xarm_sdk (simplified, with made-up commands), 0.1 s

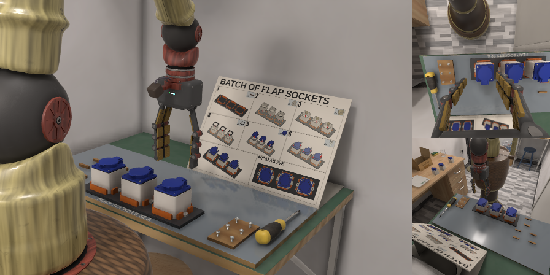R 529 133 164, 0 1 -100, -1 100 1, 77. Camera -309 -507 559, 79 53 -31, 57 -82 5
arm.set_servo_cartesian([529.1, 132.8, 164.4, 179.7, 0.3, -179.5])
arm.set_gripper_position(495)

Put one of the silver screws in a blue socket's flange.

arm.set_servo_cartesian([526.4, 113.8, 169.8, 179.8, 0.1, -179.6])
arm.set_gripper_position(238)
